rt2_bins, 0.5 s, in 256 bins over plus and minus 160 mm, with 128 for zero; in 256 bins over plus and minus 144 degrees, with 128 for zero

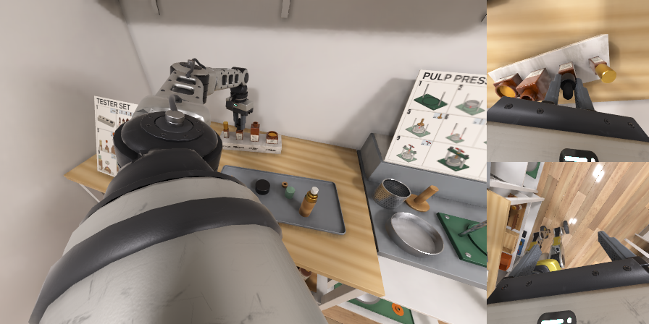R 292 -278 362, 0 0 -100, 0 -100 0, 110. L 310 712 108, 0 -1 -100, -51 86 0, 26. Base. Head 68 43. Camera 71 77 517, 27 67 -69, 93 -38 0

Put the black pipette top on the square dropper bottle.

0 128 128 128 128 128 128 0 128 128 128 128 128 74 255 128 128 128 128 128
